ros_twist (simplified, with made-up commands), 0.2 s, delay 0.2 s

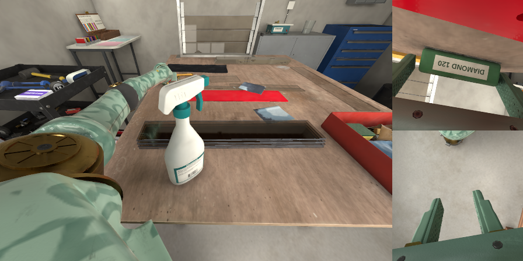R 459 -201 75, -32 0 -95, 35 93 -12, 41. L 655 821 24, 52 69 -50, -80 60 0, 109. Base. Head 50 42. Camera 242 64 355, 48 57 -67, 77 -64 0

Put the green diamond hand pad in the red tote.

right_twist: {linear: {x: 0.000, y: 0.000, z: 0.000}, angular: {x: 0.00, y: 0.00, z: 0.00}}
right_gripper: {position: 0.041}
left_twist: {linear: {x: 0.000, y: 0.000, z: 0.000}, angular: {x: 0.00, y: 0.00, z: 0.00}}
left_gripper: {position: 0.109}
cmd_vel: {linear: {x: 0.000, y: 0.000}, angular: {z: 0.00}}
head: {pan: 0.00, tilt: 0.00}
